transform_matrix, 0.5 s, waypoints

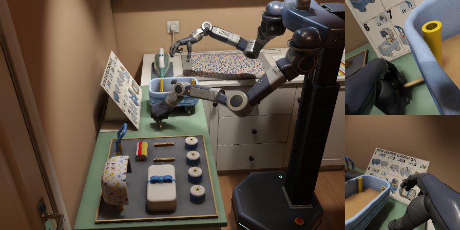R 548 -328 221, 27 55 -79, 91 13 40, 79, tips 15 0 125, 24 94 126, 6 94 125, -10 40 67, -22 39 60. L 669 -2 18, 1 -22 -98, -99 -11 2, 0, tips 18 -36 106, 19 -53 108, 7 -45 64, -10 -42 58, -22 -41 53. Base. Camera 603 1476 973, 0 -85 -53, -100 2 -3
right matrix: -0.324 0.907 0.271 0.548 0.823 0.129 0.553 -0.328 0.466 0.402 -0.788 0.221; gripper: 0.079; thumb: 0.015 0.000 0.125; index: 0.024 0.094 0.126; middle: 0.006 0.094 0.125; ring: -0.010 0.040 0.067; little: -0.022 0.039 0.060
left matrix: 0.115 -0.993 0.009 0.669 -0.969 -0.114 -0.220 -0.002 0.220 0.017 -0.975 0.018; gripper: 0.000; thumb: 0.018 -0.036 0.106; index: 0.019 -0.053 0.108; middle: 0.007 -0.045 0.064; ring: -0.010 -0.042 0.058; little: -0.022 -0.041 0.053
base: 0.000 0.000 0.000

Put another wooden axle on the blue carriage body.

right matrix: -0.323 0.907 0.271 0.548 0.824 0.129 0.552 -0.328 0.466 0.402 -0.788 0.221; gripper: 0.080; thumb: 0.015 -0.001 0.125; little: -0.021 0.039 0.060
left matrix: 0.115 -0.993 0.009 0.669 -0.969 -0.114 -0.220 -0.023 0.220 0.016 -0.975 0.016; gripper: 0.001; thumb: 0.018 -0.039 0.105; index: 0.020 -0.049 0.105; ring: -0.010 -0.041 0.058; little: -0.021 -0.040 0.053
